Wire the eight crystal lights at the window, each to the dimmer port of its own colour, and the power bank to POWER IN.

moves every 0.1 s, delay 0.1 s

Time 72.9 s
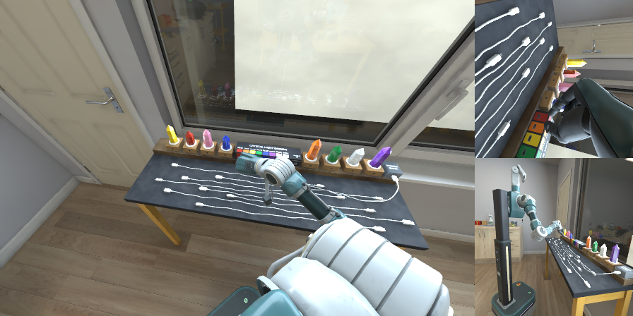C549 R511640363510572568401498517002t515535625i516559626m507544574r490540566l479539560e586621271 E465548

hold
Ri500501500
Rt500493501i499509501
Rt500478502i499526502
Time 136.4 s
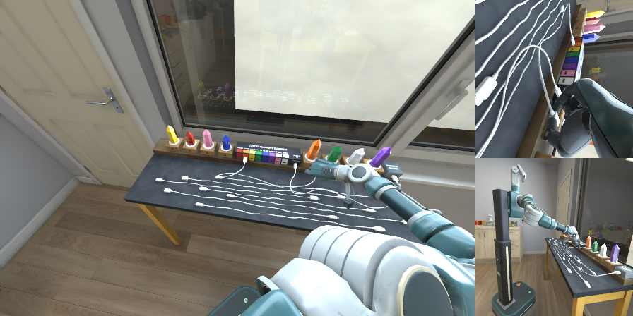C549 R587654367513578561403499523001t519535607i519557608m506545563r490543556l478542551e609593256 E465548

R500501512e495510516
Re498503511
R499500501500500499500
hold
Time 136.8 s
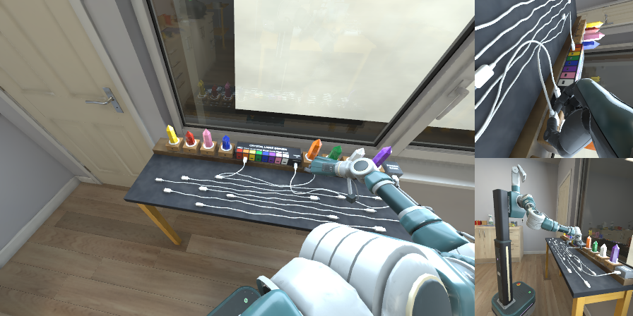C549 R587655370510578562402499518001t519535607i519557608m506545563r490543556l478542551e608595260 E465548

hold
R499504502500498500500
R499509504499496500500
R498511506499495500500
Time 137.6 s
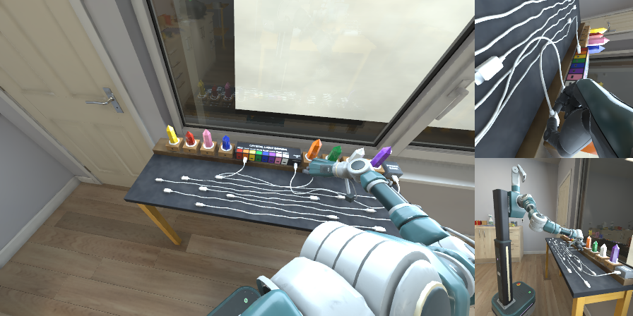C549 R586660373505578562401498510001t519535607i519557608m506545563r490543556l478542551e605599265 E465548

R500501503
hold
R500499502
R500500502
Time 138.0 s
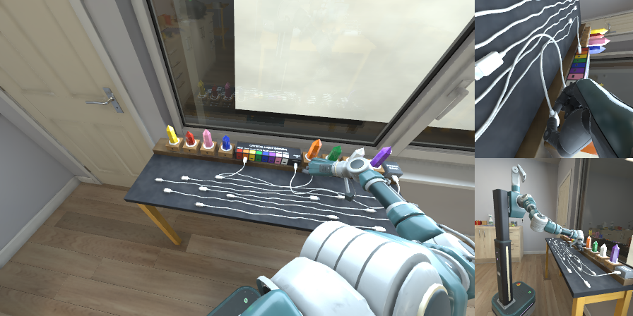C549 R586661374505578562401498510001t519535607i519557608m506545563r490543556l478542551e605599266 E465548

R499499503
R499499502
R499499502
hold
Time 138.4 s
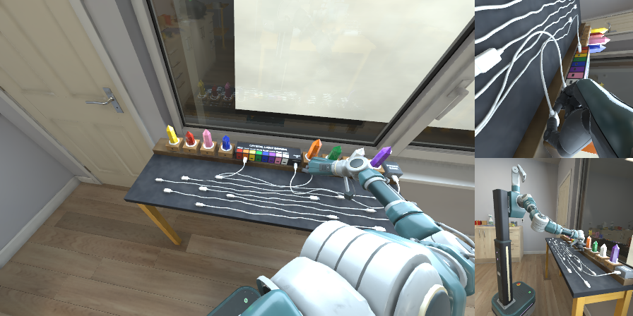C549 R586661375505578562401498510001t519535607i519557608m506545563r490543556l478542551e605599267 E465548

hold
R500498502t501525481i506476481
R500498503500499500500t501526479i506475479
R500498504
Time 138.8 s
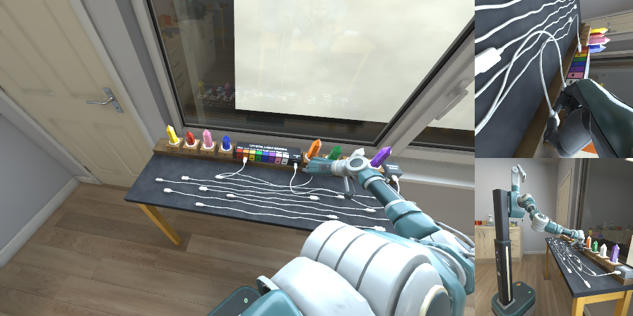C549 R586660376505578562400498509001t519535607i518557608m506545563r490543556l478542551e605599268 E465548

R500498505t502527479i506474479
R500497505
R500498506500500499500
R500498507500499499500
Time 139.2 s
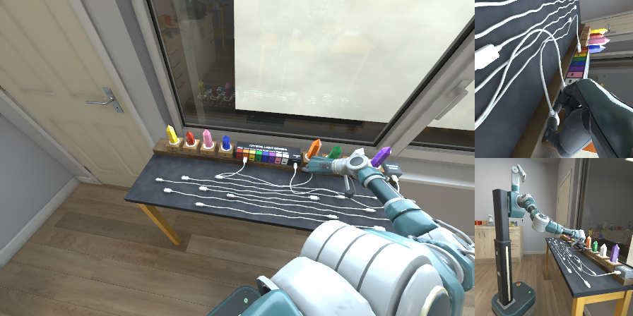C549 R587660377504578562400499509001t519535607i519558608m506545563r490543556l478542551e605599270 E465548

R500498508
hold
hold
hold
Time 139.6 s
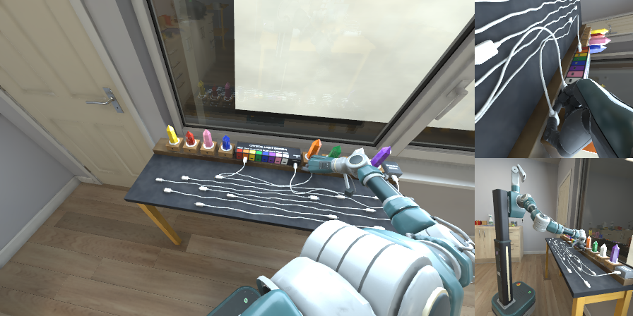C549 R587660378504578562400499508001t519536607i519558608m506545563r490543556l478542551e604599271 E465548

R500498503t500515491i503485491
R499498501t499500500i500499500
R499498500t500499500i500501500
R499499499t500498500i500502500
R499499498t500498500i500502500
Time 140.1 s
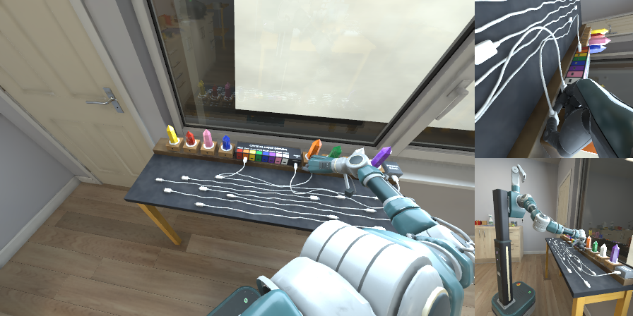C549 R587660377504578562400499508003t519534607i518559609m506545563r490543556l478542551e604599270 E465548

R499498498t500497500i500503500
R499493497t499494500i499506499m500499504r500498504l500499502
R499488497t499496499m500499506r500499503l501498505
R498485495t499498500m500500506r500498507l500499504e506492497
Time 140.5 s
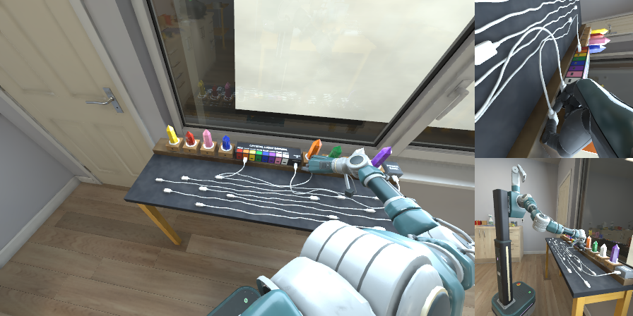C549 R587659377504578562400499508010t519529607i518564608m506544565r490542558l478541552e605598268 E465548

R498485494t499500500m500500506e506492496
R499490496m500500505r500500504l500500502e503495498
Rm500499504r500500502e500499501
Ri500499500m500500502r500500502l500500502
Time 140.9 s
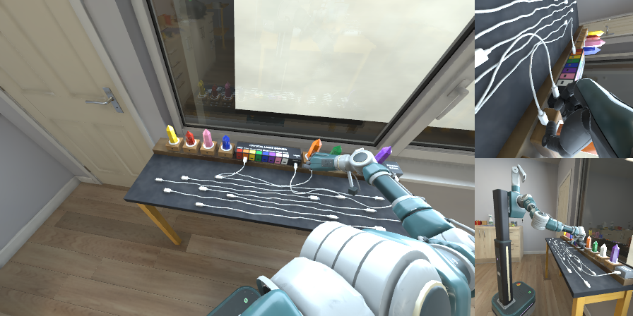C549 R586654375504578562400499508011t518529607i517566608m506544573r490541564l478540557e607595267 E465548

hold
Rm500500501l500500502
R496495496500501501500t500499500i500501500r500499501
R491489491
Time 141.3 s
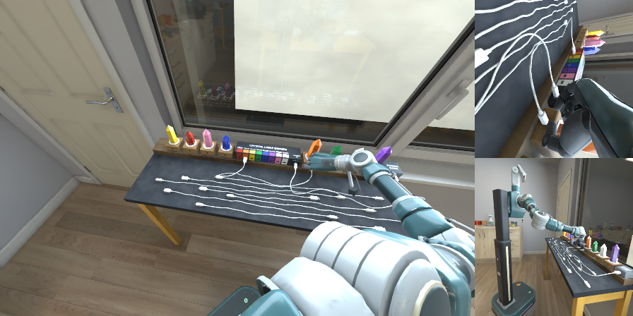C549 R586654375504578562400499508011t518528607i517565608m506543574r490540566l478540559e607595266 E465548

R479487489498504503500l501499501
R464490492495509507500e505491496
R451494497494513510500
R443497500493514510500e501494510
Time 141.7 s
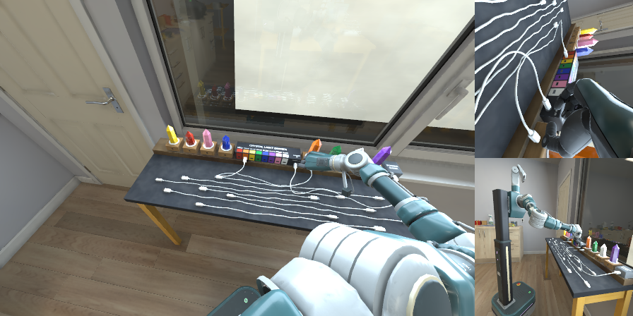C549 R574650372504582557402492519012t518528607i517566608m506543574r490540566l479539560e609591265 E465548

R441498500493514510500e500495516
R440497501493514511500e496502518
R440498500492514511500e493508519
R440498500492514511500
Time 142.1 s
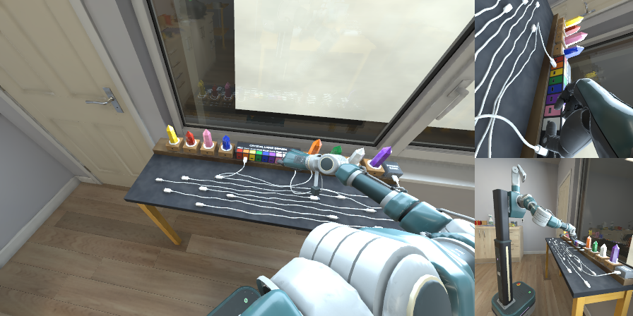C549 R548650372503589545411482542012t518528607i517566608m506543574r490540566l479539560e608591271 E465548

R440498499492514511500
R440498500493515511500
R441498500493515511500
R441499500492514510500
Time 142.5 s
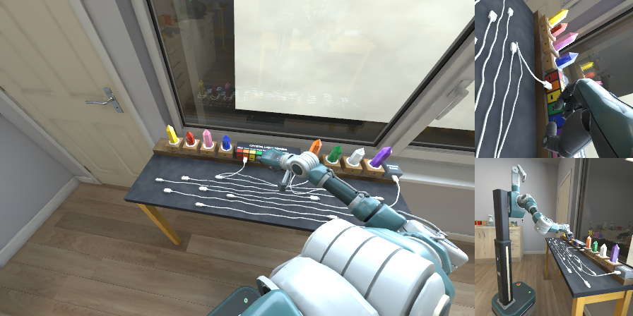C549 R528650372499593536423476559012t518528607i517566608m506543574r490540566l479539560e596609274 E465548

R442499500492514510500
R442499501493514510500
R443499500493514510500
R443498500493514510500
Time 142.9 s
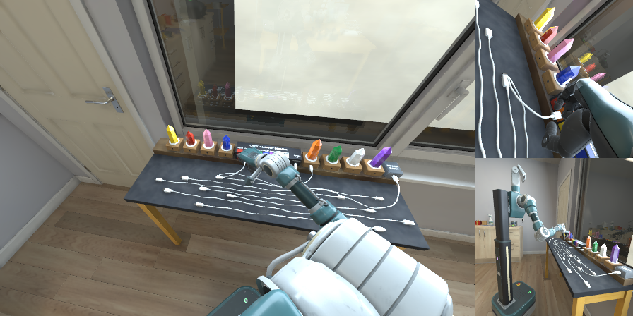C549 R505650371493596527440474576012t518528607i517566608m506543574r490540566l479539560e574627278 E465548

R443498500493515510500
R443498500493515510500
R443499499492514510500
R443499499492514510500e442509505
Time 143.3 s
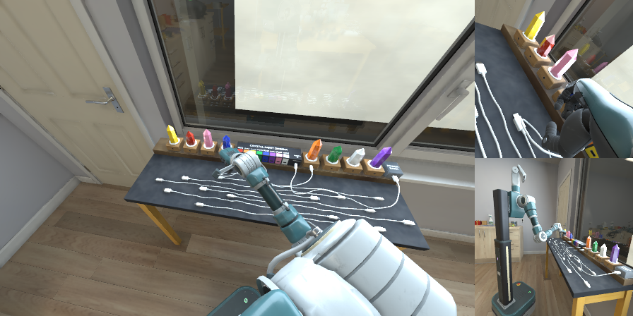C549 R482650371484597518460477589012t518528607i517566608m506543574r490540566l479539560e548636279 E465548

R443499499493514510500e454502512
R444499499493514510500e466495519
R444500499493514510500e472491524
R444501498492514510500e472489525
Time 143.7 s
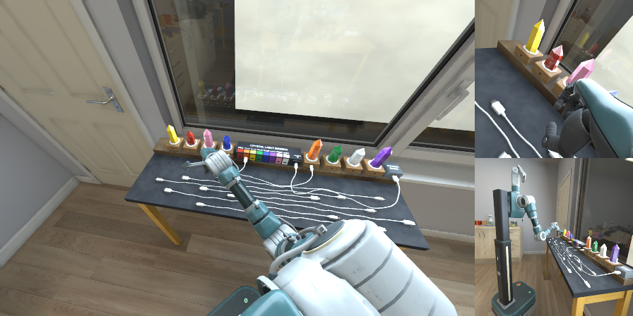C549 R459650371474596512482483597012t518528607i517566608m506543574r490540566l479539560e533635285 E465548

R449509498492514510500e475490522
R459520498492514510500e480492515
R473530498493514510500e489494509
R487532498493514510500e498496506
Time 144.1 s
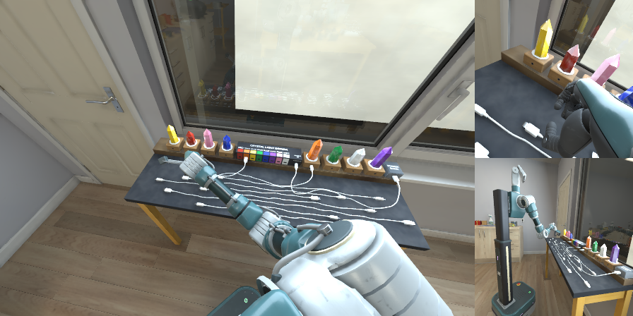C549 R442657371464593508503493600012t518528607i517566608m506543574r490540566l479539560e524631292 E465548

R497530498493512509500e505497506
R501524499495509507500e505499504
R501515499497505504500
R500507499
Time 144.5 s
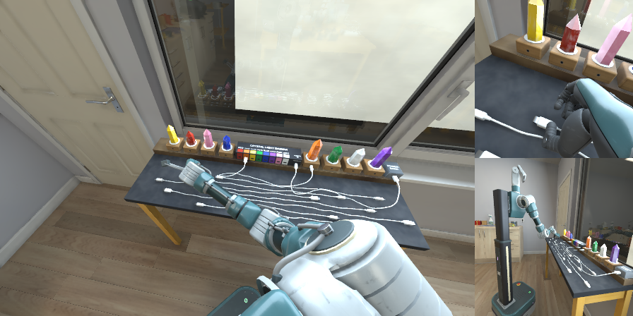C549 R441667371456590507517501599012t518528607i517566608m506543574r490540566l479539560e526631293 E465548

hold
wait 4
R500498498
hold
hold
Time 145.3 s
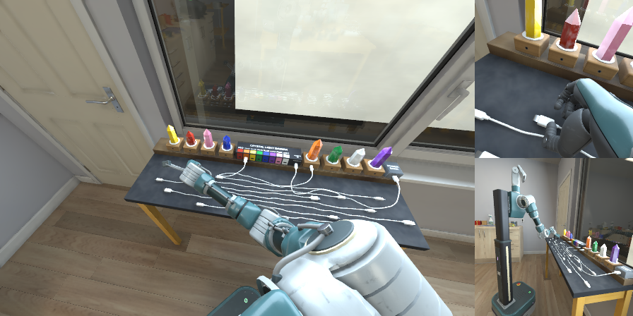C549 R441668371456589507517501599012t518528607i517566608m506543574r490540566l479539560e526631293 E465548

hold
R500501499
R500503499
R499504498
R498505498e501498504
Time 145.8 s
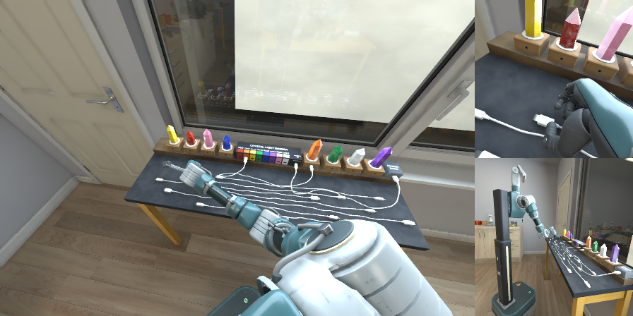C549 R441669371456590507517501599012t518528607i517566608m506543574r490540566l479539560e525631293 E465548

R498505498e503497507
R499504499e504496508
R500504498e502497505
R500505498e500498502
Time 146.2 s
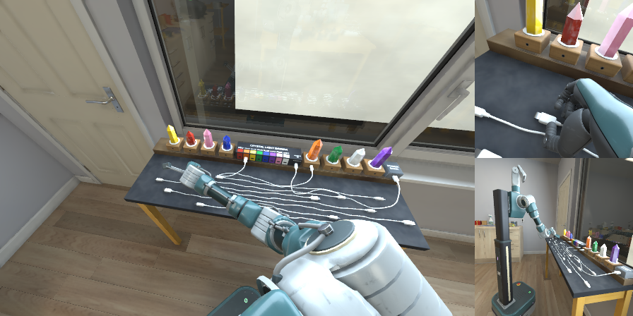C549 R440671370456589507517501599012t518528607i517566608m506543574r490540566l479539560e527630295 E465548

R500506498e499500501
R499505498
R499504498
R500504498
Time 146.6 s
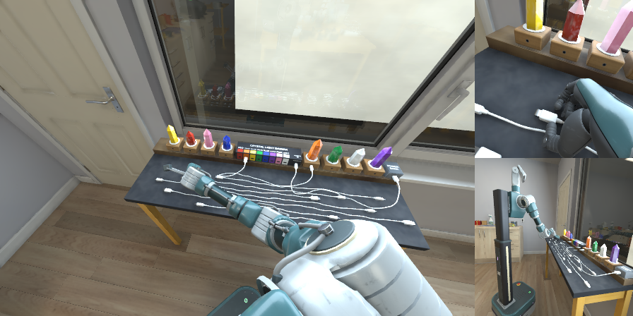C549 R440673370456589507517501599012t518528607i517566608m506543574r490540566l479539560e527630295 E465548

R500506498
R500506499
R500505499
R500499499
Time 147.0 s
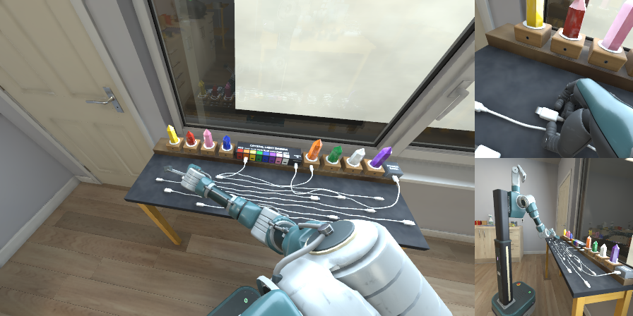C549 R440675370456589507517501599012t518528606i517566608m506543574r490540566l479539560e526630295 E465548

hold
Rt499500501
hold
hold
Rt499500500
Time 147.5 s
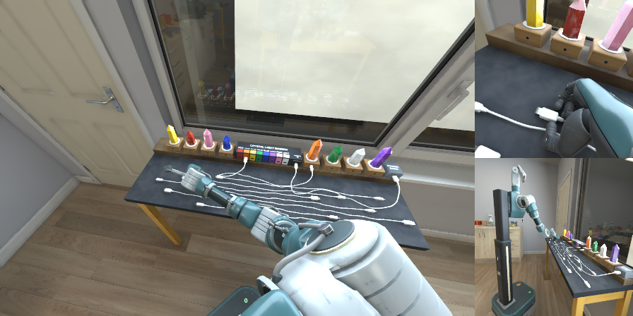C549 R440674370456589507517501599012t518528607i517566608m506543574r490540566l479539560e527630294 E465548

Rt500504500i501495500
R500501499500500499500t500505500
Ri500495500
Ri500495500
Rt500500499i500498499
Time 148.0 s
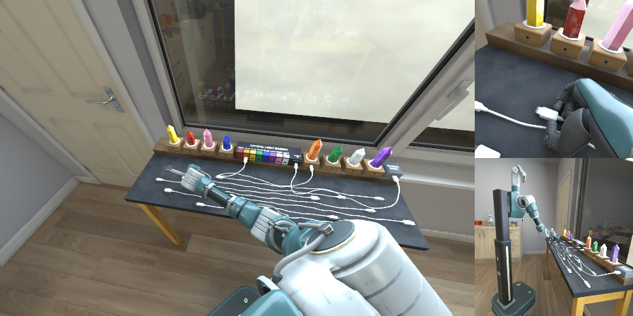C549 R440674370457590506517501599006t518531607i518561608m506543574r490540566l479539560e526630295 E465548

Rt500510495i502489494m500500498r500501498l500500498
Rt502519489i504481488m500500497r500500497
Rt502523486i505478485m500500497r500500497l501500497
Rt502523486m500500497r500500497
Rt502524485i505477484m500500497r500500497l501501497
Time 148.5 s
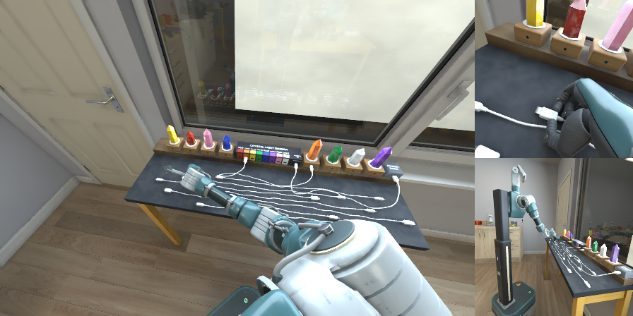C549 R440674370457590506517501599004t518532606i518560608m506543571r490540563l479539557e526630295 E465548

Rm500500497r500500497
Rm500500497r500500497l500500498
R500492499m500500497r500500497l500500498
R500480499500501500500
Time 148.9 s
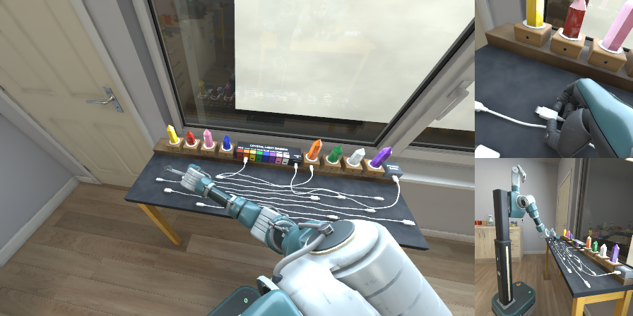C549 R440674370457590507517501599004t519533607i518560608m506543567r490540560l479540554e526630295 E465548

R501464500500506501500t502524484i505476483m500500497r500501498l500501498
R505455499500513501500
R518456498500517500500e498500499
R534466497500519500500m500501499r499501499l500501499e509502497
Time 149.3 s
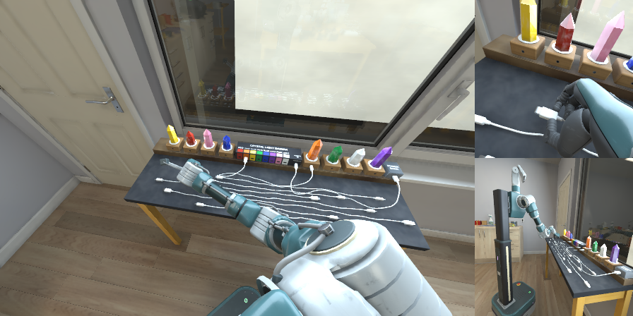C549 R443658370457590512531502595004t519533607i518560609m506543564r491541557l479541552e525630294 E465548

R549480499500519500500
R556492498500519500500
R558498498499519499500m500501499r500502499
R557500497499519500500
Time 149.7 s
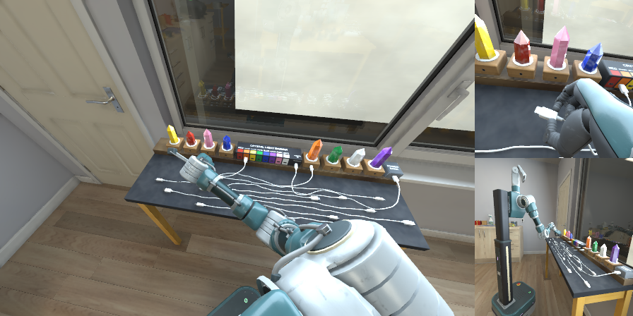C549 R462653370461590522552502585004t519533607i518560609m506544563r490541557l478541551e534633290 E465548

R556500498500518500500e525504488
R557500498500518499500e526503489
R557499498500518499500e523502490
R557500498500519500500e521502488
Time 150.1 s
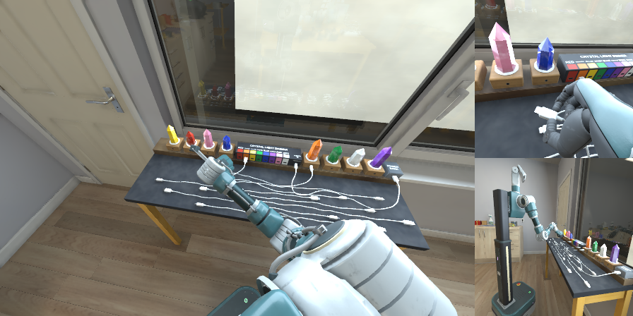C549 R485653370468590530572502570005t519533607i518560609m506545562r490543556l478541551e544634285 E465548

R557500498500519500500e520501488
R557500498500519499500e519500489
R556500498500518499500e517500490
R556500498500518499500e516499491
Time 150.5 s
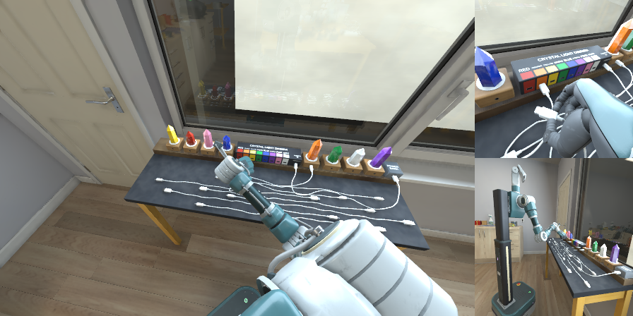C549 R508654370477590537587502549005t519533607i518560609m506545562r490543556l478541551e552635280 E465548

R557499499500519500500e516498492
R557499499500519500500
R556499498500519500500
R556499498500518499500
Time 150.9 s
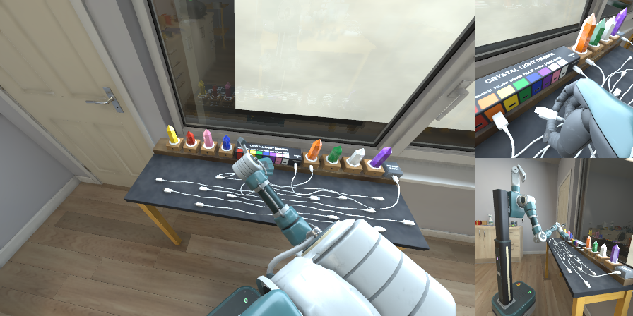C549 R531653370487590542597502525005t519533607i518560609m506545562r490543556l478541551e557634276 E465548

R553501499500518499500e511497499
R549503500500519499500
R539509503500519499500
R527515506500518500500
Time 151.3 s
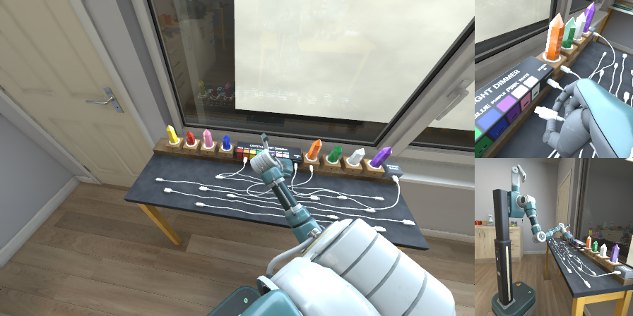C549 R552654371499590543600502499005t519533607i518560609m506545562r490543556l478541551e560634276 E465548

R514518507500513500500
R505516506500508500500
R501511503
hold
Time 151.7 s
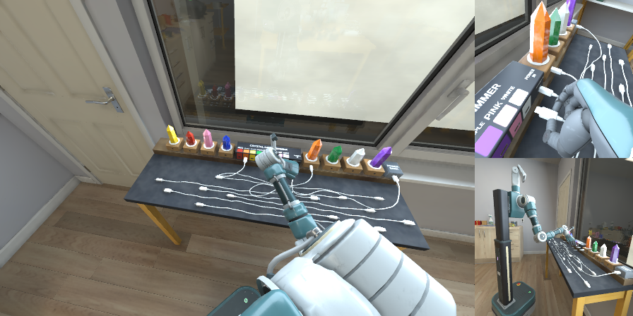C549 R558661373506590543599502483005t519533607i518560609m506545562r490543556l478541551e556634279 E465548

hold
hold
R499499503500501497500
R498499507500501496500
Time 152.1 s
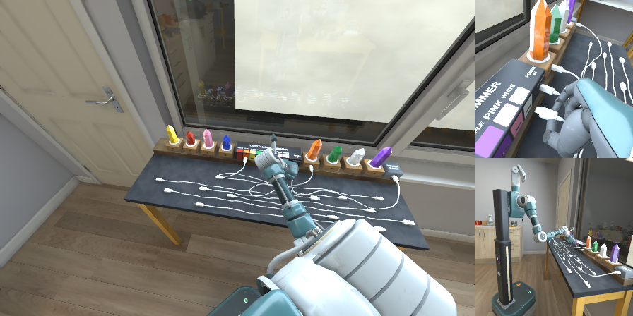C549 R558662374507590542598501483005t519533607i518560609m506545562r490543556l478541551e555634280 E465548

R498498507500501496500
R499498504
R500498502
R501499502
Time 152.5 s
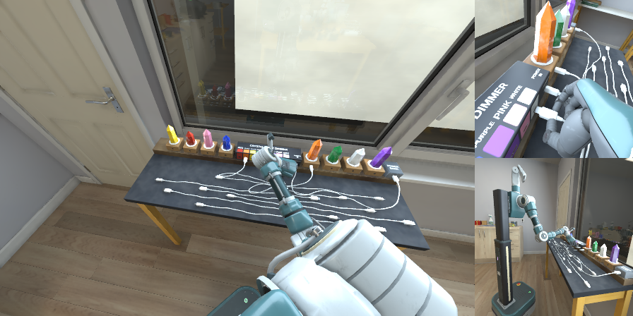C549 R558662376510590542598497482005t519533607i518560609m506545562r490543556l478541551e554633282 E465548

hold
R500499502
R500499503
R501499504
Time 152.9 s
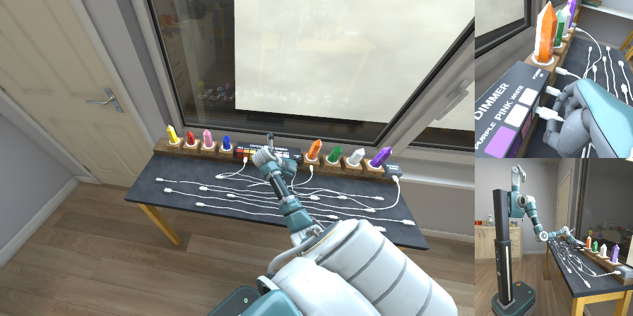C549 R558662377510590542598497482005t518533607i518560609m506545562r490543556l478541551e554633284 E465548

hold
R500498502
hold
hold
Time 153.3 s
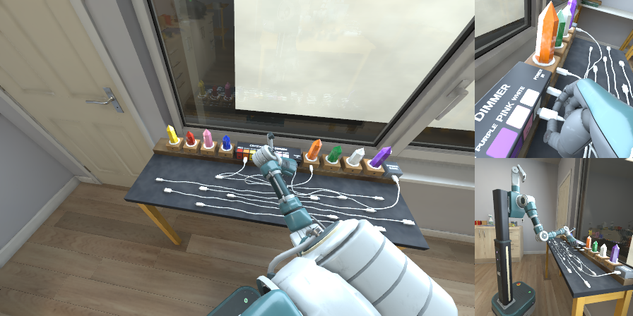C549 R558662378510590542598497482005t518533607i518560609m506545562r490543556l478541551e554633284 E465548

hold
R499498502500501500500t504526482i506474480e501498505
R499498503500503500500t504527480i506473478e499497508
R499498505500504500500t504528480
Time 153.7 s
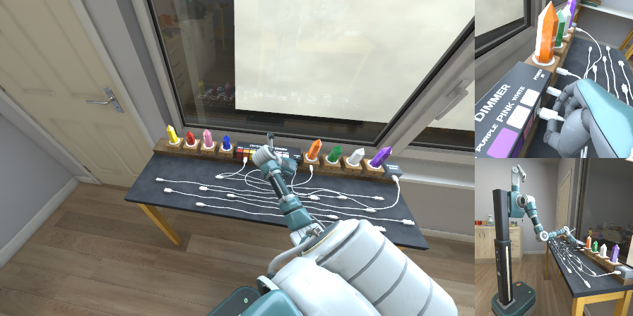C549 R558662378511590541598497480005t518533607i518560609m506545562r490543556l478541551e554633285 E465548

R499498506501505500500i507472478
R499497506501505500500
R500498506501505500500
R500498504500503500500
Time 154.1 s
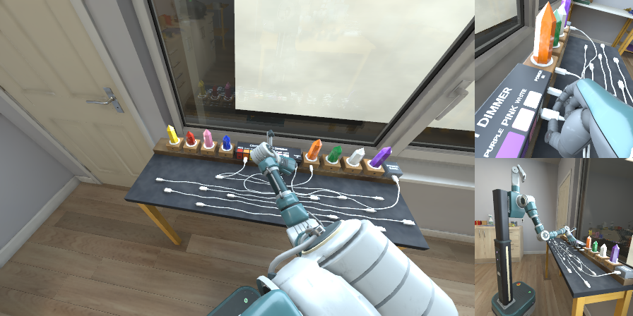C549 R558661380514590541596497473004t516534607i518561610m506545562r490543556l478541551e551632288 E465548

hold
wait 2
R501499502501501500500
R501499503
R501498505500502500500
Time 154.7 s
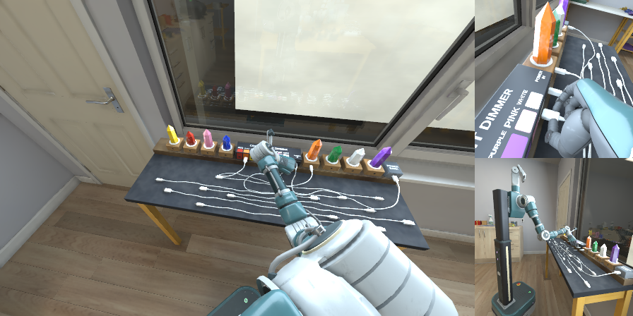C549 R558661380515590541596497471004t516534606i518561610m506545562r490543556l478541551e550632289 E465548

R501498505500502500500
R501498506500502500500t507526481i507471476
R500498506501502500500
hold
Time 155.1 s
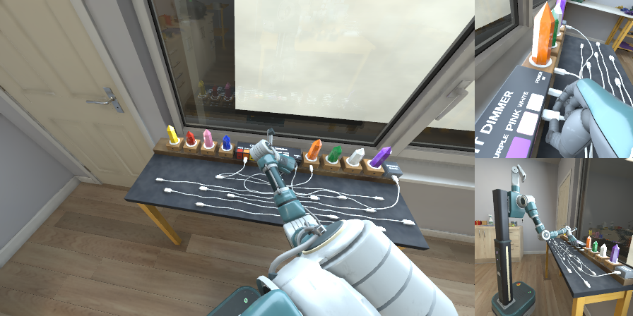C549 R558661381516591539595497468004t515534606i518561610m506545562r490543556l478541551e549631291 E465548

hold
hold
R501498503t504514492i503483490
R500498501t500499500i500499500
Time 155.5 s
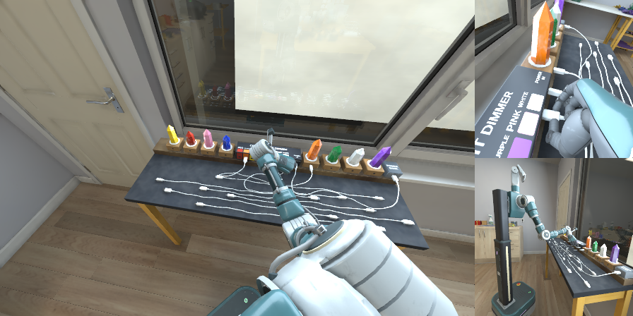C549 R558661381516590540595498467004t515534606i519561610m506545562r490543556l478541551e549631291 E465548

R500498498i499501500
R499498496t500498500i498502500
Rt500498500i499503499
R499498496t500497500
